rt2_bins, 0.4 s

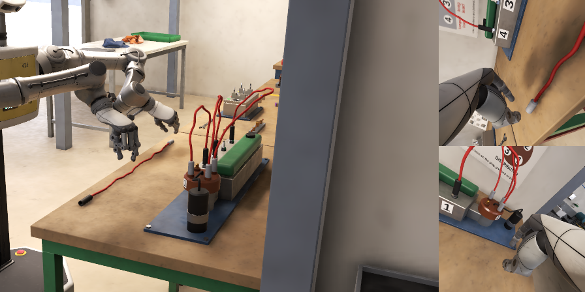R 685 -189 160, 14 -4 -99, 97 -20 14, 18, tips 15 26 134, 17 75 135, 7 46 80, -11 44 71. L 544 410 64, -2 65 -76, -100 -4 0, 14, tips 15 -29 134, 16 -72 135, 7 -47 80, -11 -44 71. Base. Camera 1415 -1452 673, -31 90 -31, 94 35 6

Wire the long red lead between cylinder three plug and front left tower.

0 95 120 101 78 145 142 213 128 129 128 128 128 128 128 128 128 128 128 128 128 128 128 128 128 128 221 128 128 128 128 128 128 128 128 128 128 128 128 128 128 128
